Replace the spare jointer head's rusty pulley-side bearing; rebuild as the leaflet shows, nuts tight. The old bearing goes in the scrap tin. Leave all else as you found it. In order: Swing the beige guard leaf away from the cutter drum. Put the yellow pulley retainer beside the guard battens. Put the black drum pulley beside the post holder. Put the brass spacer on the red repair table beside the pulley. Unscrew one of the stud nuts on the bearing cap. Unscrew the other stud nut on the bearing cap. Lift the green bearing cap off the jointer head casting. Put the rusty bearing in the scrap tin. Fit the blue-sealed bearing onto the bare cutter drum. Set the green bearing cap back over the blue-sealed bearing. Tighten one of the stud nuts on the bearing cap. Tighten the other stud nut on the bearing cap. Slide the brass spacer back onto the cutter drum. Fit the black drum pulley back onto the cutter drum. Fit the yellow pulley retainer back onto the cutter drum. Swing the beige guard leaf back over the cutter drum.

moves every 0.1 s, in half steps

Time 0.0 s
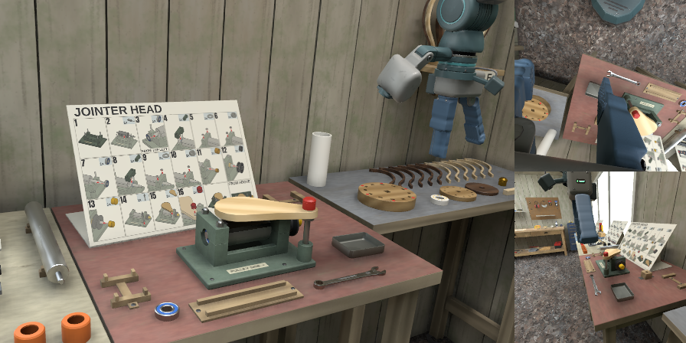C518 R590560478500600500415500447090e628437412

R501498497
B502503500
B507510500
B513519500
B519528500
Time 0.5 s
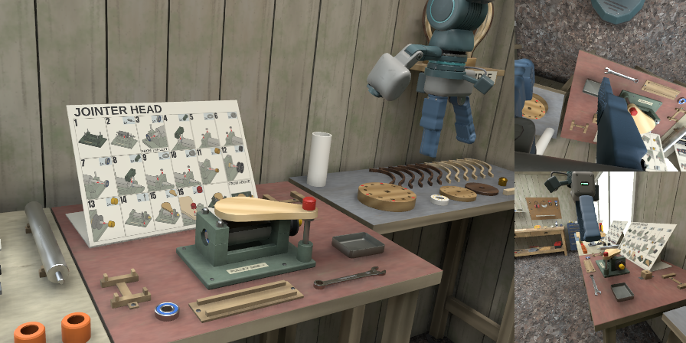C518 R583560478500600500415500447090e623437412

R496498498 B525536500
B529544500
B533549500
B536552500
B537554500
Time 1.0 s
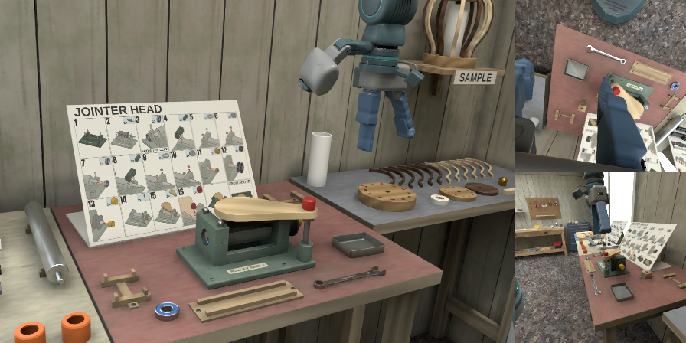C518 R553560480500600500415500447090e594437414

B537555500
B536553500
B533549500
B529544499
B525537499
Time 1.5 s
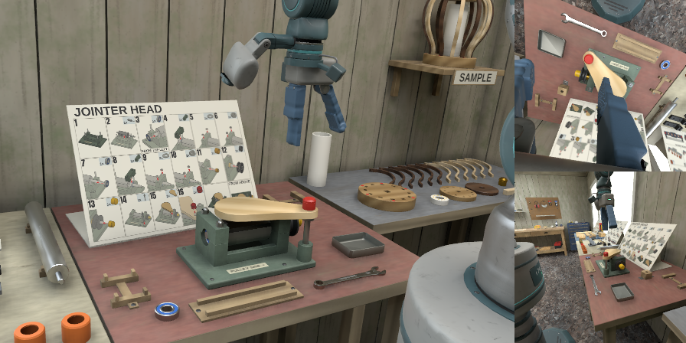C518 R521560480501600500415500447090e561437415

B520529500
B514520500
B507510500
hold
hold
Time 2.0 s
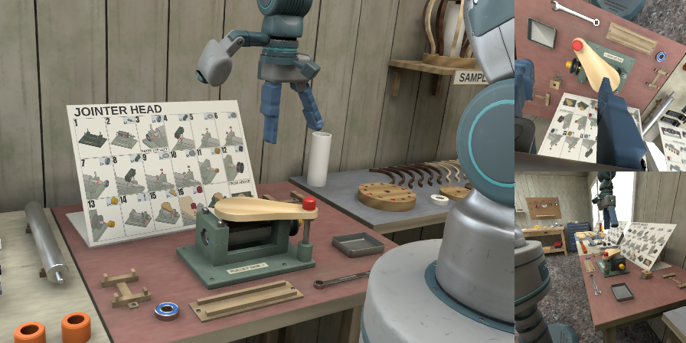C518 R512559481501600500415500447090e550437415

hold
hold
R504504502503522501485
R510510506504546502500
R517516509505566504500
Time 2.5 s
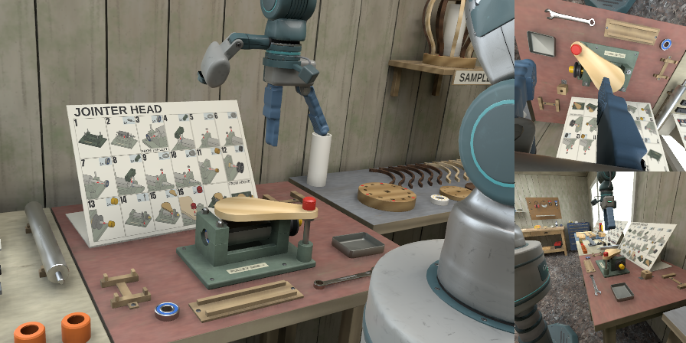C518 R514561482500600501405500468080e551437416

R517520513507580503500
R517522513507588503500
R519522512508590505500
R521522511509588504500
R519522512509588504500
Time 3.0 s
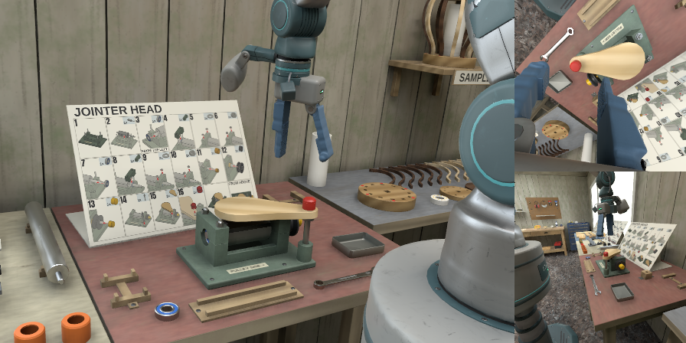C518 R519568486500600508413496548075e551438418

R517522513508588505500
R519522512508588505500
R522522513508588502500
R519522512508588502500
R516520511507582503500
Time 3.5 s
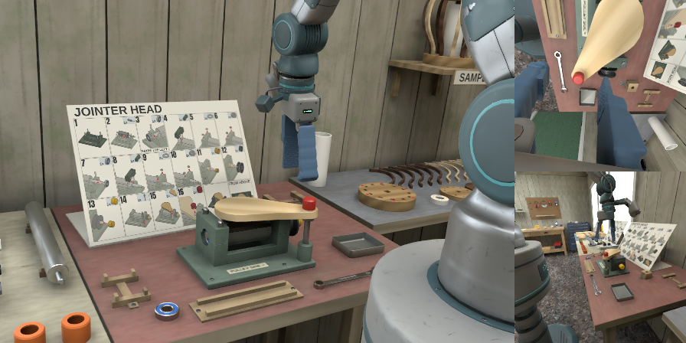C518 R523575490505599513477489597075e550441422

R515516510507572503500
R513510506505552501500
R508504502503530501500
hold
hold
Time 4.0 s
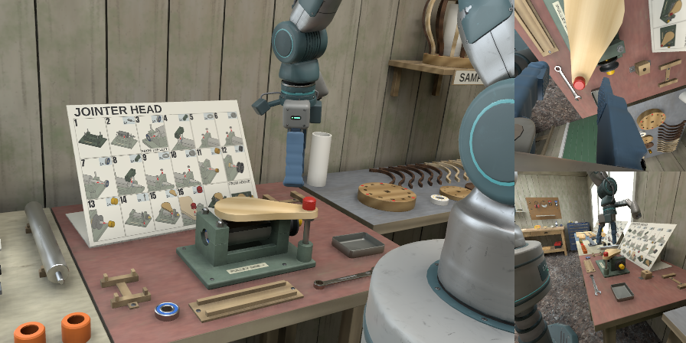C518 R526577491508599513511486598075e549443425

R501498497
R501498497500500500500
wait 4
R501496497
hold
hold
hold
R505520497
R508544498502502499500
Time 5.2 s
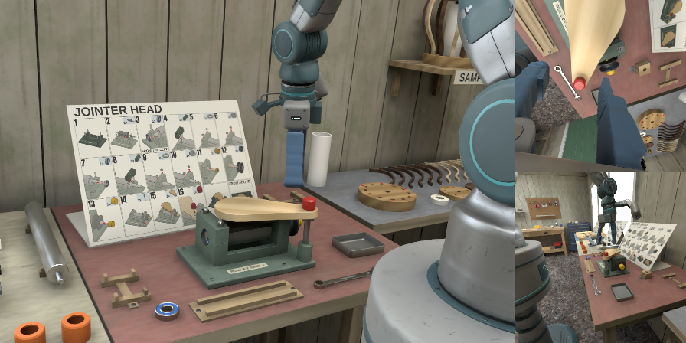C518 R526579491508599513511486598075e549443426

R509556499
R507552500
R506548499
R502542496
R500528493
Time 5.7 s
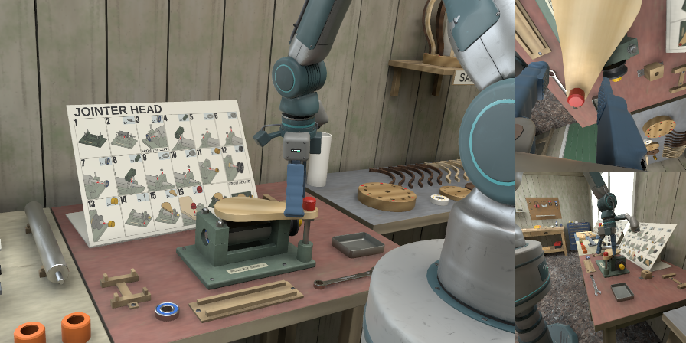C518 R527593491509599513511486598075e545450434

R499516491
hold
R500500496
hold
R501498497500500500465
hold
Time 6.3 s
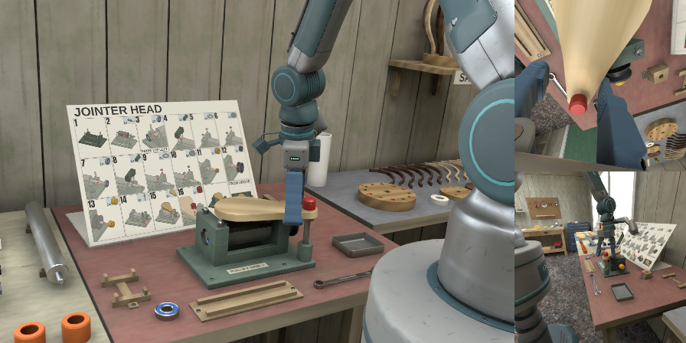C518 R527595490509599513511486598075e544451435

hold
hold
hold
hold
hold
hold
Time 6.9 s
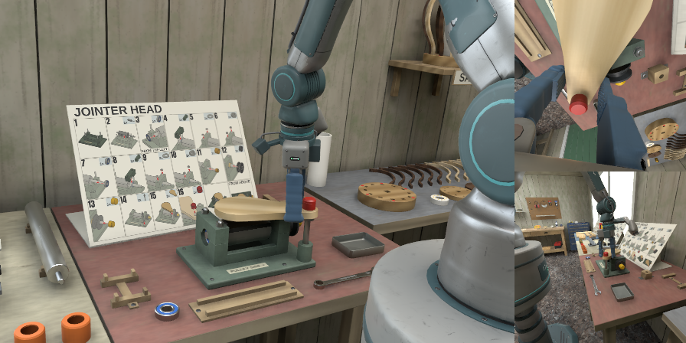C518 R527595490509599513511486598053e544451435

R498492497502492511500
R494488494501480518500
R489488490501462513500
R487492487500448504500
R487496482499442503500
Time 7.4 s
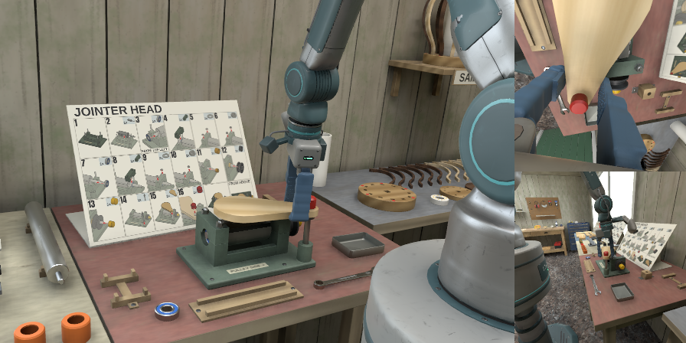C518 R525594488497599514481486597053e548449433

R489494478499442503500
R492494479500442500500
R494496478500442500500
R496498477500442500500
R498498478500442500500
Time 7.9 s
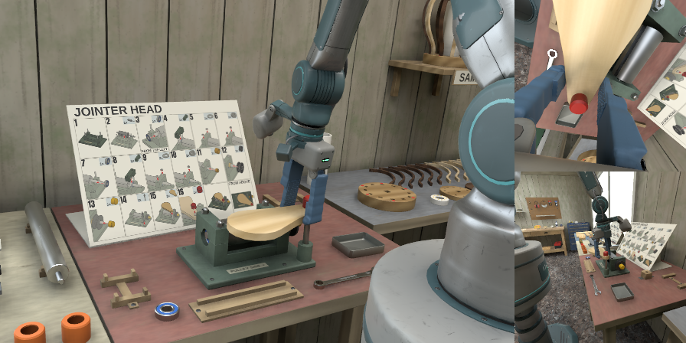C518 R523594483490599510433486572053e549447432

R501498478500442500500
R503498477502442499500
R506500478502442499500
R507500480502442499500
R509498480502442499500
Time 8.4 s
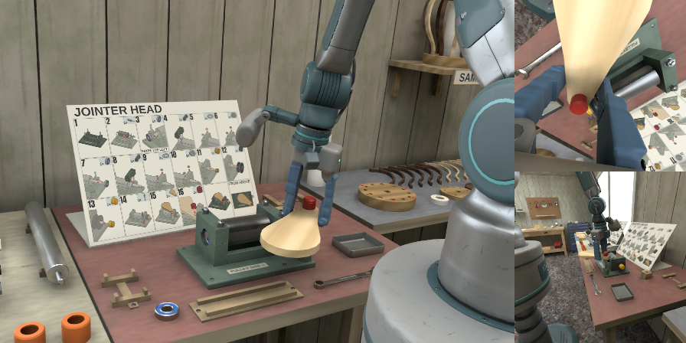C518 R524595477487599506405486526053e550447432

R512498481502444499500
R511498484502450499500
R509502488506460499517
R506500494506478499500
hold
